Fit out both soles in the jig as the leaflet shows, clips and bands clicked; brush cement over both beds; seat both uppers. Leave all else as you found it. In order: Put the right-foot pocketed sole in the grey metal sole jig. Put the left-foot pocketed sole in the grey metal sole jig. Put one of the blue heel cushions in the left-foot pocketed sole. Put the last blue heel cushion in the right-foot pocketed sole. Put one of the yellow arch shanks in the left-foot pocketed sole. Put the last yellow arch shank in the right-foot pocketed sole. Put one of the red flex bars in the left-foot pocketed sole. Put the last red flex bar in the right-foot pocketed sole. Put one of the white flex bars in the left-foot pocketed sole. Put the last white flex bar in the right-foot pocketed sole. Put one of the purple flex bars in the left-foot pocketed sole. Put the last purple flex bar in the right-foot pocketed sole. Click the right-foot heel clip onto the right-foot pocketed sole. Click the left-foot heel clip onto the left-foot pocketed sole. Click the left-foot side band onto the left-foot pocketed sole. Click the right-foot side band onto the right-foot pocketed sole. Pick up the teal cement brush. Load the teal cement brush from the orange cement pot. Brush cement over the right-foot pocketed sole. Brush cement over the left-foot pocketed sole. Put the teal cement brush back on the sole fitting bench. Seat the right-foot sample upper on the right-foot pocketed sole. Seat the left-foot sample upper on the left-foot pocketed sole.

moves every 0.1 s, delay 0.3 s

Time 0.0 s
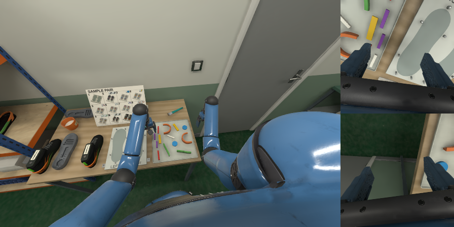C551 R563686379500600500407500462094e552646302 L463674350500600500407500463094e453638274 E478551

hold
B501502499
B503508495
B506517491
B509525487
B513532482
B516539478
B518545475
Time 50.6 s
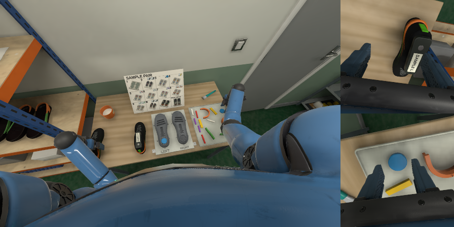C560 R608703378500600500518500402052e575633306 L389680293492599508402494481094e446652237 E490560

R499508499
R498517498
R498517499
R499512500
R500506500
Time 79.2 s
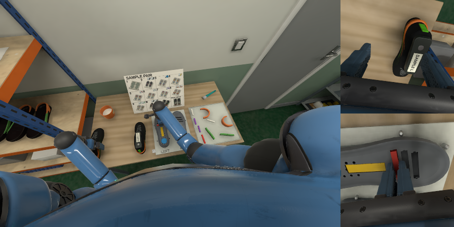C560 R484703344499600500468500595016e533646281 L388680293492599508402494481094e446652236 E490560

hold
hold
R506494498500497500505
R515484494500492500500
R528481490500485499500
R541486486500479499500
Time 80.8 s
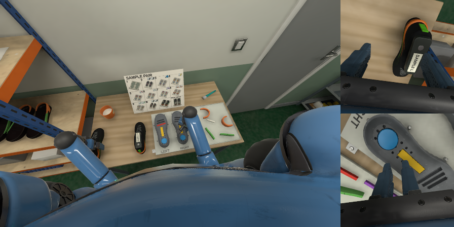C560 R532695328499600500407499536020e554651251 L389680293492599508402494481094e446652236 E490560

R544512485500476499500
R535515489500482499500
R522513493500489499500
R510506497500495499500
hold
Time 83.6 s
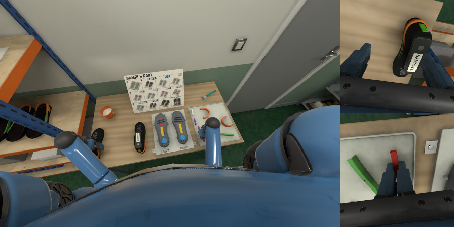C560 R557703322500600500406500465009e552651243 L388680293492599508402494481094e446652237 E490560

R468492524500469501500
R468493524500470500500
R467495523500470500500
R467497524500470501500
R468499524500470501500
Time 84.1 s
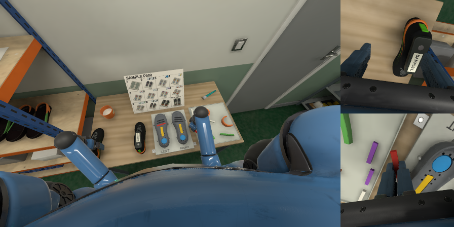C560 R539697335500600500441500419009e552652259 L388680292492599507402494481094e446652236 E490560

R469502523500471500500
R474506520500476500500
R480509515500482501500
R489506508501490501500
hold
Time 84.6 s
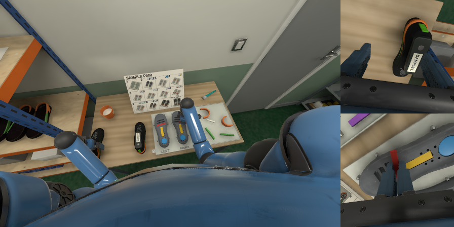C560 R521697348501600500494500400009e546650274 L389680292492599508402494481094e446652236 E490560

R500500499500500500500
hold
hold
R501504500
R501508500
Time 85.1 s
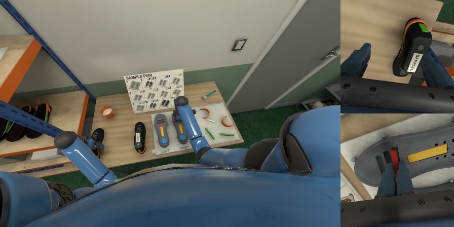C560 R517700351500600500506500400009e545649276 L388680293492599508402494481094e446652237 E490560

R501509500
R500507500501499500500
hold
R500501499
hold
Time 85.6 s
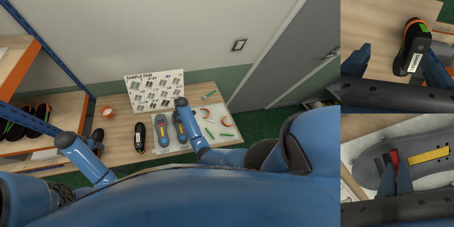C560 R517703351500600500506500400009e545649276 L389680292492599508402494481094e446652236 E490560

hold
R500501500500501500515
R500500500500501500506
hold
hold
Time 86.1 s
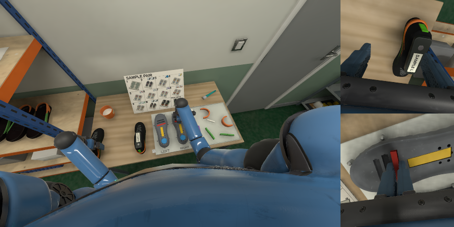C560 R517704351500600501506501400009e545649275 L389680292492599507402494481094e446652236 E490560

hold
hold
R505494500500500500505
R514485501500502500500
R527483502500505500500
R539487502500508500500
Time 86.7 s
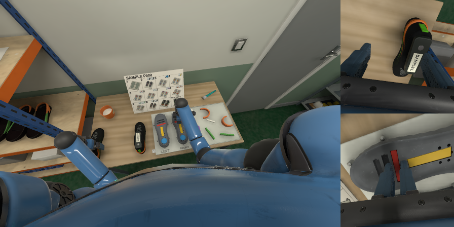C560 R517703351500600500506500400015e545649275 L389680293492599508402494481094e446652236 E490560

R546493503499509500500
R548496503499509500500
R548498504500509500500
R548499503500509499500
R548501503500509499500
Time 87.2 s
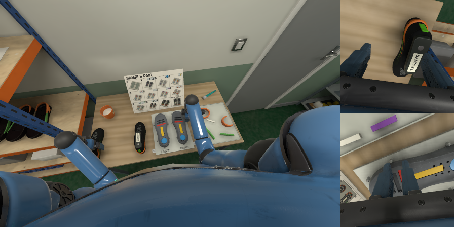C560 R536697352500600500494500400020e550650274 L388680293492599508402494481094e446652237 E490560

R548503503500510499500
R548505504500510499500
R548507504500509500500
R542510503500508500500
R532513502500506499500
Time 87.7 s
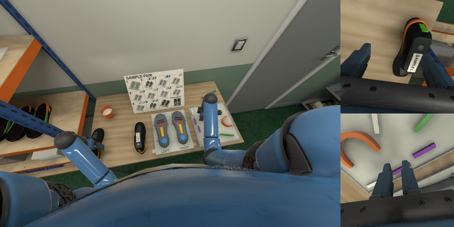C560 R563697354500600500476500403020e555649276 L389680293492599508402494481094e446652236 E490560

R520510502500503499500
hold
R501501500
hold
hold
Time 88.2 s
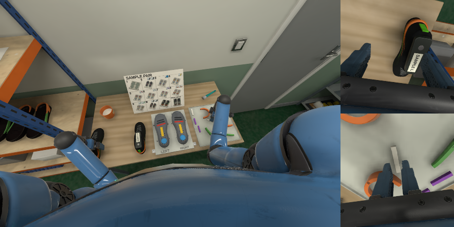C560 R581703355499600500465499406020e559648279 L388680292492599508402494481094e446652236 E490560

R499508500
R499517499501500499500
R499517499
R499512500
R500506500
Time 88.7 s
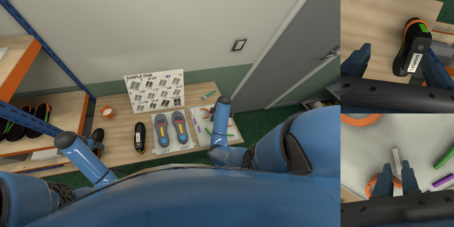C560 R580705355500600500465500406020e559649278 L388680293492599508402494481094e446652236 E490560

R500502500
hold
R500500500500499500480
hold
hold
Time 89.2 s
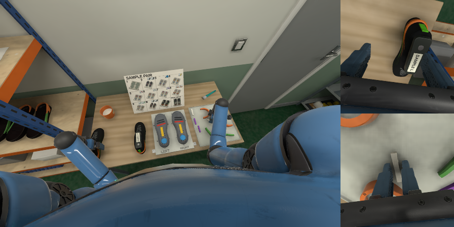C560 R580710355501600501465501406020e558649278 L389680293492599508402494481094e446652236 E490560

hold
hold
hold
R492488499500499500500
R482477498500497500500
R469478498500494500500
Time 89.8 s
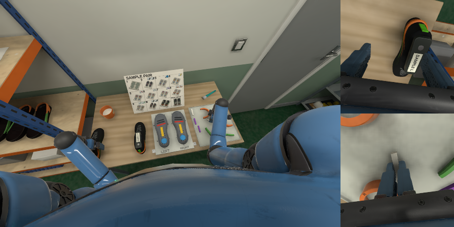C560 R580710355501600501466501406009e558649278 L388680293492599508402494481094e446652236 E490560

R458484498500492501500
R452488497500490501500
R451491497499490500500
R451492497499491500500
R451493497500490501500
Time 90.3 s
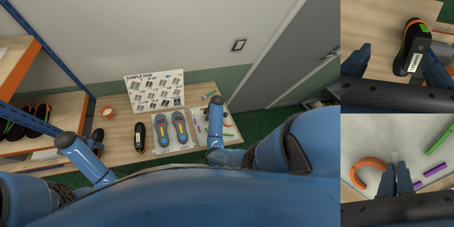C560 R565701354501600501476501403009e554650274 L389680293492599508402494481094e446652237 E490560

R451495497500490501500
R450495497500490501500
R450496497500490501500
R451497497500491501500
R451497497500490500500
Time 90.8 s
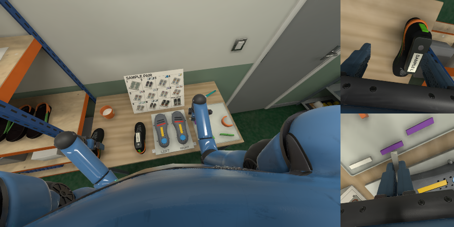C560 R537697352501600500495501400009e549650274 L388680293492599507402493481094e446652236 E490560

R450498497500490500500
R450499497500490501500
R451501497499490501500
R451503498500491501500
R452505498500491501500
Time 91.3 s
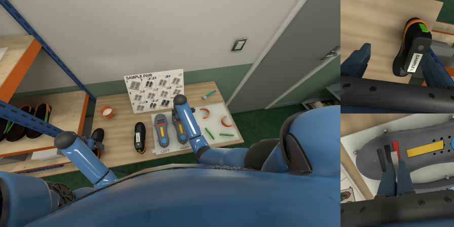C560 R510696350501600501514501401009e541648278 L388680293492599507402493481094e446652236 E490560

R461508497500492500500
R472509498500494500500
R485506499
R496502500
hold
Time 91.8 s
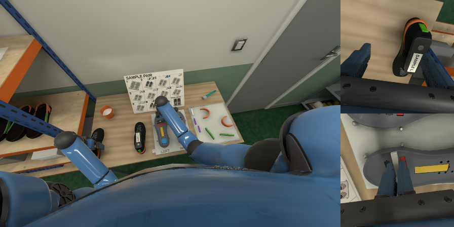C560 R486699349501600500530500405009e531644284 L389680292492599507402494481094e446652236 E490560

hold
hold
hold
R500504499
R500508499500499501500
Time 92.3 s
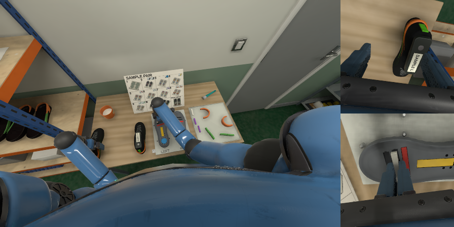C560 R483700349500600500531500405009e531644285 L388680293492599508402494481094e446652236 E490560

R500508499
R500506500
R500503500
hold
hold
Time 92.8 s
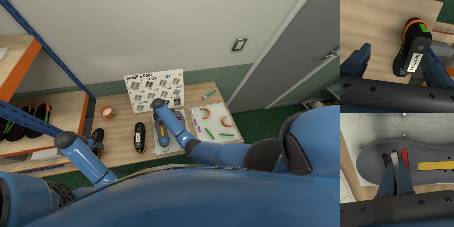C560 R483703348500600500532500405009e531644284 L388680293492599508402494481094e446652236 E490560

R500500500500500500515
R500500500500500500506
hold
hold
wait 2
R504494501500503500500
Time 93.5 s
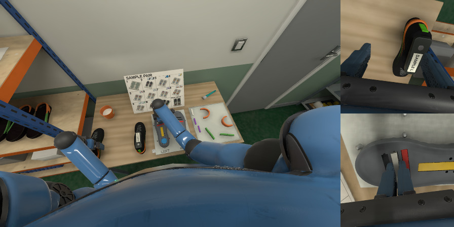C560 R483704349500600500532500405015e531644284 L388680293492599508402494481094e446652236 E490560

R511485504500509500500
R520482508500516500504
R529486512500523500500
R535491514500526500500
R536494515500527500500
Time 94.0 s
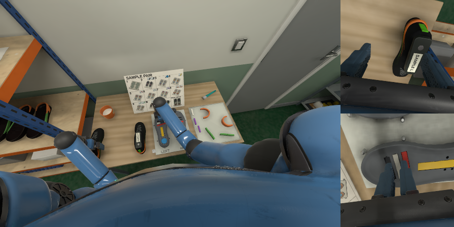C560 R488698351499600501519501402015e533645284 L389680293492599508402494481094e446652236 E490560

R535496515500528499497
R535498515500528499500
R535499515500527500500
R535500515500527500500
R535501515500528500500
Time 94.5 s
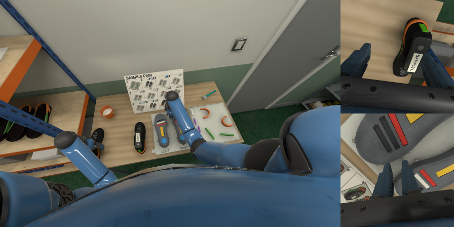C560 R507695359500600501467501406017e539646286 L388680293492599508402494481094e446652236 E490560

R535502515500528500500
R535503515500527499500
R535504515500527499500
R535505515500527500500
R535507515500527500500
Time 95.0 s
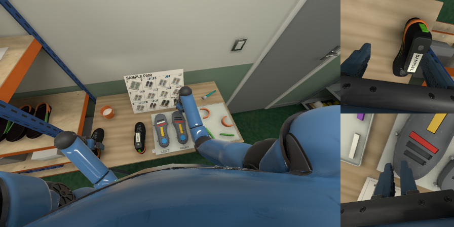C560 R527696367500600500424500436016e544645290 L388680293492599508402494481094e446652236 E490560

R531510513500524500500
R524513510500519500500
R515511506501512499500
R506506502501505499500
R501501500
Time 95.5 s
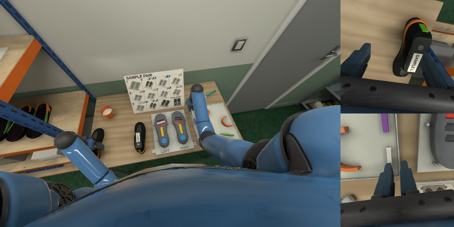C560 R544701375500600500403499477016e549643295 L388680292492599508402494481094e446652236 E490560

R500499500500500500500
hold
R500504500500501500500
R501513499500504500500
R501517498500505500500
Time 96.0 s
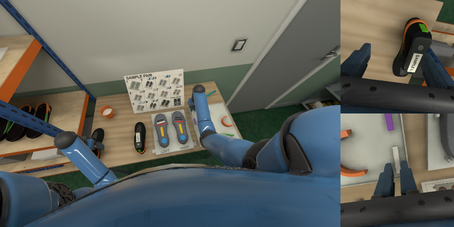C560 R546703376500600500402500482016e550642296 L389680293492599508402494481094e446652237 E490560

R501515499
R500509499
R500503499
R500500500
R500500500500500500484
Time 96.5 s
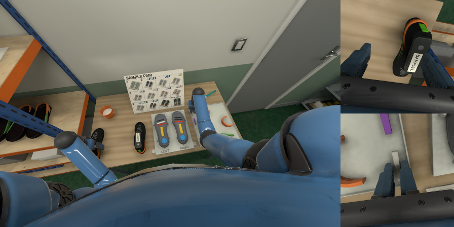C560 R546710375500600500401500487016e550642296 L388680292492599508402494481094e446652236 E490560

hold
hold
hold
hold
hold
R497489498500495500500
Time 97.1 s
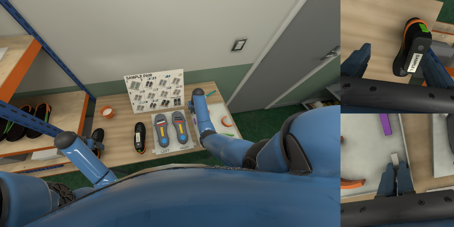C560 R546710375500600500401500487009e550642296 L389680293492599508402494481094e446652236 E490560

R492478495500488500500
R486479490500481500500
R483485487499476500500
R481489487499473500500
R481491487500472500500
R481492487500472500500
